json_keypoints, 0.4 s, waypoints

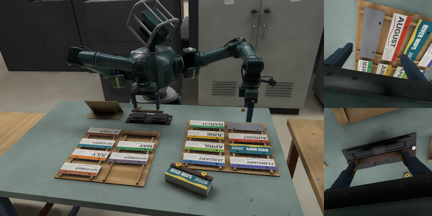R 357 -80 88, 0 1 -100, -34 -94 -1, 104. L 559 340 112, 1 -1 -100, 94 -35 1, 110. Base. Camera 1411 -115 696, -86 9 -51, 15 99 -7
{"right": {"points": [356.3, -80.8, 208.3, 377.7, -21.6, 88.7, 335.9, -138.6, 87.8]}, "left": {"points": [557.9, 341.4, 231.8, 619.8, 317.4, 112.5, 498.1, 363.2, 111.0]}, "base": [0.0, 0.0, 0.000]}

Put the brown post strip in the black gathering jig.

{"right": {"points": [357.4, -79.6, 193.1, 377.6, -22.7, 73.3, 337.1, -135.6, 72.9]}, "left": {"points": [545.3, 347.3, 212.2, 589.4, 329.9, 92.7, 503.4, 362.3, 91.7]}}
